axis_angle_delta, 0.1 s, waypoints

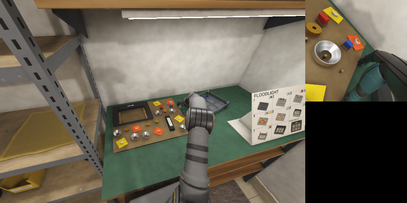R 589 -278 14, 0 -1 -100, 100 -9 0, 81, tips 6 -9 103, 12 90 103, 3 90 105. Base. Camera 21 129 619, 75 -24 -62, -31 -95 0

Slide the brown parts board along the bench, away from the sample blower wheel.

position: 0.2 2.2 -0.2; rotation: 0.75 0.47 0.46 0.7; thumb: 1.4 -0.2 0.0; index: 1.0 -0.2 0.1; middle: 0.1 0.0 0.0
base: 0.0 0.1 0.0
